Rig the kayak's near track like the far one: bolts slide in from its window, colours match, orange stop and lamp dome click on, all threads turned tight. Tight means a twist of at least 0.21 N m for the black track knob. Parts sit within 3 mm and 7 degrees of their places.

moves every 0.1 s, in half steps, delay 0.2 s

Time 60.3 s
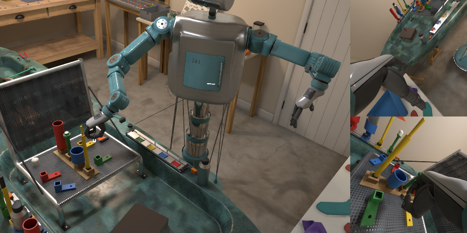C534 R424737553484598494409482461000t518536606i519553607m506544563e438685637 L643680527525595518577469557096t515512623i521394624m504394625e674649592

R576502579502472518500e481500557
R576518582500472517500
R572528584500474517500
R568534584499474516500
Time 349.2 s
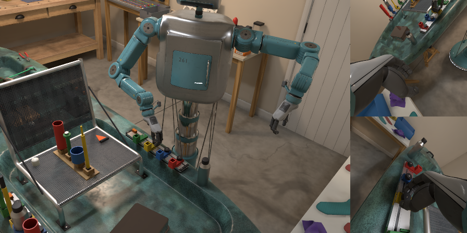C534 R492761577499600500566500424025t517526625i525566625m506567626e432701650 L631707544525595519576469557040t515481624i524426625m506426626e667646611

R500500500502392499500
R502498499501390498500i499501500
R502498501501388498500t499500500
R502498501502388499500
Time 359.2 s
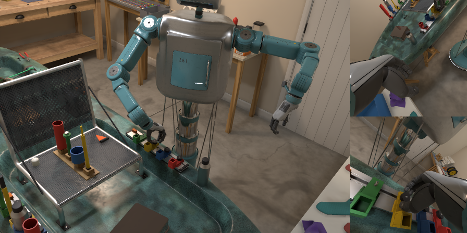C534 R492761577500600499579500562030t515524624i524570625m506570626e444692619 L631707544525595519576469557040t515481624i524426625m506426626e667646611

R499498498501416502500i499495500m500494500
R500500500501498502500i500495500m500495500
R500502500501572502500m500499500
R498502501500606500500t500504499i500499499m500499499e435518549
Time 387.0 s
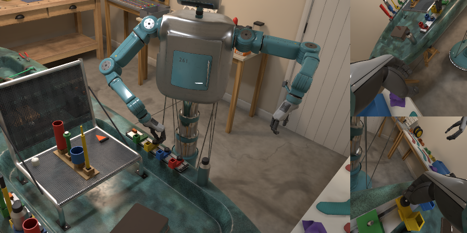C534 R494761578501600500598499478000t526553619i519556625m507556624e430693635 L631707544525595519576469557040t515481624i524426625m506426626e667646611

R482504497499514502500
R482504497
R482504497501504502500
R482504497501520502500
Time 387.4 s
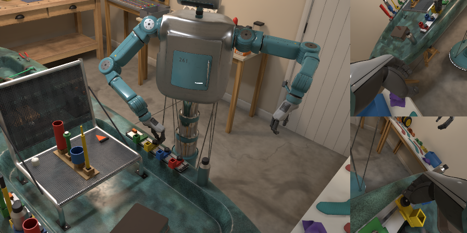C534 R494761578501600500591499459000t528554619i520556625m508557624e428693639 L631707544525595519576469557040t515481624i524426625m506426626e667646611

R482504497499536502500
R482504497499528502500
R484504500t492515492i500483493m498489494
Rt491507495i500488495m498492496
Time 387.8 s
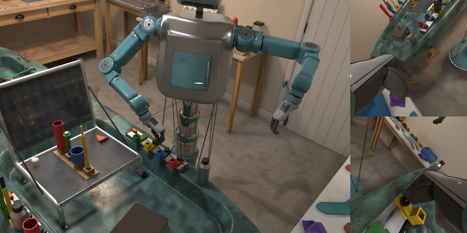C534 R494761577501600499585499448000t528554619i520556626m507557624e428694642 L631707544525595519576469557040t515481624i524426625m506426626e667646611

R484504502501504504500t489500499i500492498m499495498
R486504502501520504500t490512493i497486495m499490495
R486506502501534502500t492521487i497480491m499485492
R485506500501528502500
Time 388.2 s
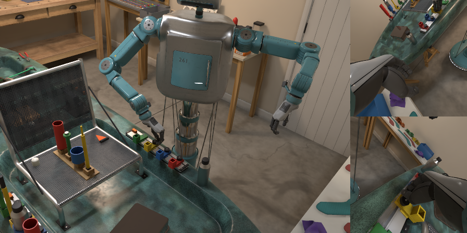C534 R494760577501600499581499442000t529552619i522556626m507558625e428696644 L631707544525595519576469557040t515481624i524426625m506426626e667646611

R486506502
Rt490523487i490481491
R487504506501504502500m497485492
R487506506501520502500t490523487
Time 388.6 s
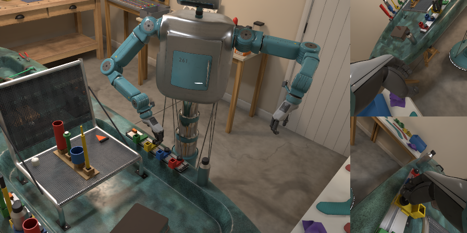C534 R494760576501600499572498430000t531551619i531556626m508558624e429697646 L631707544525595519576469557040t515481624i524426625m506426626e667646611

R487506506503534503500t490523487i488480491
R490506507503526503500
hold
Ri491478490
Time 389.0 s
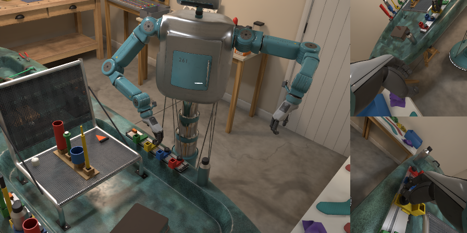C534 R493760576501600499562498422000t531553619i530558626m503556624e431700649 L631707544525595519576469557040t515481624i524426625m506426626e667646611

hold
hold
R490506509502498501500t494517490i490480491m502488493
R492506508502488501500t491501499i492490495m502497497
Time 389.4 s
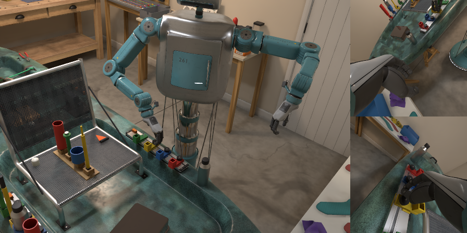C534 R493760576501600499559499419000t531553619i531558626m503556624e432701650 L631707544525595519576469557040t515481624i524426625m506426626e667646611

R493506510503456503500t486479505i494505499m502509501
R493506510503424503500t485471506i496511500m501513502
R490506507501408504500t485468507i498510500m501513502
R482508501499412502500t487485507i499495500m501499501
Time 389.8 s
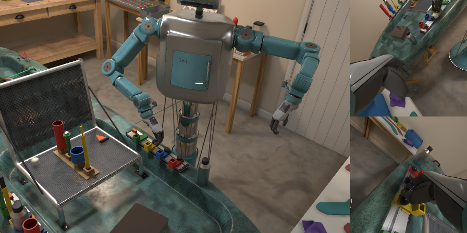C534 R494761577501600499570499428000t530553618i526559626m505559623e430698647 L631707544525595519576469557040t515481624i524426625m506426626e667646611

R479508493501444502500t488491505i499493499m501496500
R483506490501478502500t489495504i500493500m500495500
Rt488494504i500494500m500495500
R489506489498498501500t488494504m500495500
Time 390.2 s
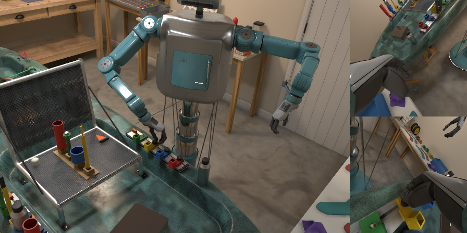C534 R494760579500600501597500477002t527545621i524561625m506565625e428691635 L631707545525595519576469557040t515481624i524426625m506426626e667646611

Rt488495503i500493500m500494500
Rt488497502i500493499m500500499
Rt489505497i498492496m500493496
Rt491519490i496486493m499486493
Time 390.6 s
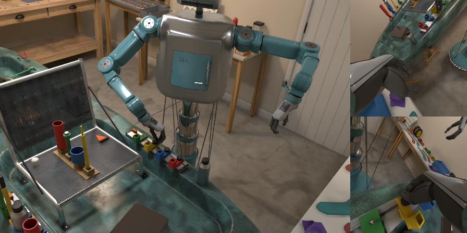C534 R494760579501600501598499479000t528546622i524557627m506561626e428691634 L631707545525595519576469557040t515481624i524426625m506426626e667646611

Rt493528482i495480490m499481490
R491506490498502501500t493527484i495481491
R489504491499516502500t493523486i498480491m497483492
R484504494499528502500
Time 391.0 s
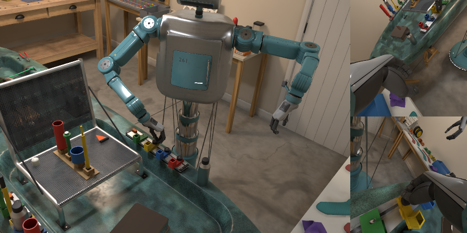C534 R494761578501600500598499479000t527551620i521556626m508559625e428691634 L631707544525595519576469557040t515481624i524426625m506426626e667646611

R485504498499526502500m497486493
R486504502501518502500t491522487
R486504502501514502500m501487493
R486504502501514502500
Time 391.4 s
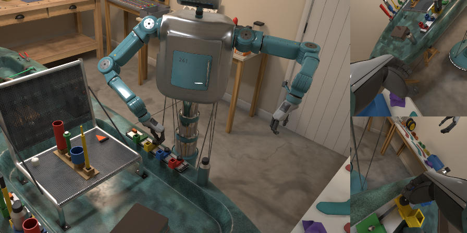C534 R494761577501600499594499465000t530552619i526557626m504555623e428691637 L631707544525595519576469557040t515481624i524426625m506426626e667646611

R487504504501514502500
R487506504502512501500
R487506504502512501500
R487506504501514502500
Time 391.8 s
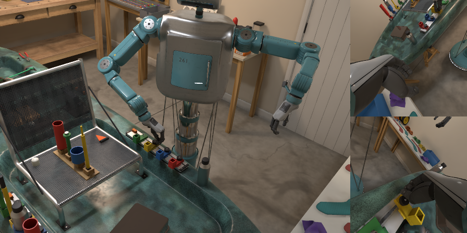C534 R494760577501600499589499455000t531552619i527557626m507556624e427692639 L631707544525595519576469557040t515481624i524426625m506426626e667646611

R487506504501514504500m498486492
R487506504501512504500
R487504504501512502500
R487504506501514502500
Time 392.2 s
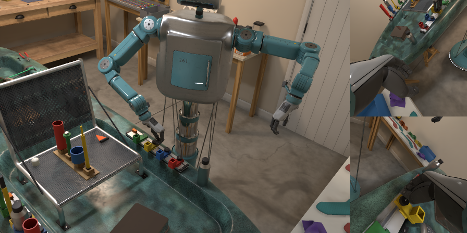C534 R494761577501600499585499447000t531552619i527557626m504556624e427693641 L631707544525595519576469557040t515481624i524426625m506426626e667646611

R489506505502514501500
R489506505502514501500
R489506505501512502500
R489506505501512502500
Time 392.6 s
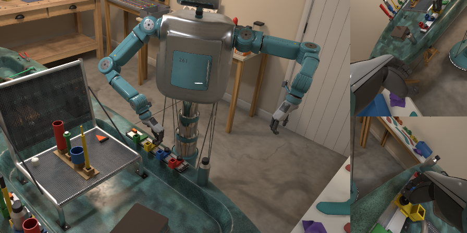C534 R494760577501600499580499440000t531552619i527557626m502555623e427694642 L631707544525595519576469557040t515481624i524426625m506426626e667646611

R489504505502514501500
R489504505503514503500
R489506505501512504500m503487493
R489506505501512502500
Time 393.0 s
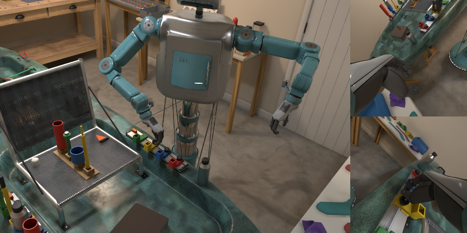C534 R494760577501600499573499432000t531552619i527557626m502555623e428696645 L631707544525595519576469557040t515481624i524426625m506426626e667646611

R490506507502514501500
R491506511502514501500
R491506513502512501500
R491506513503512503500
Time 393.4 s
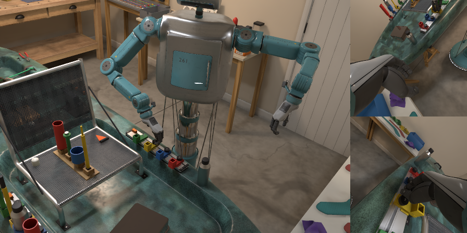C534 R493760576501600499567498426000t532553619i527557626m507555624e429697646 L631707544525595519576469557040t515481624i524426625m506426626e667646611

hold
hold
hold
R491506513502496501500t493518489i493482492m498488493
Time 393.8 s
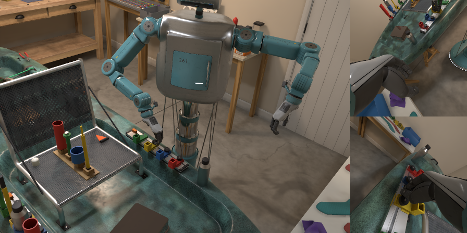C534 R493760576500600498561498421000t532553619i527557626m508556624e430699648 L631707544525595519576469557040t515481624i524426625m506426626e667646611

R491506513502486501500t490502498i496493496m499498497
R493508512505458503500t486479505i499507500m499509501
R491506511503428503500t486470507i501512500m499513502
R488506508503412503500t484466507m500512502
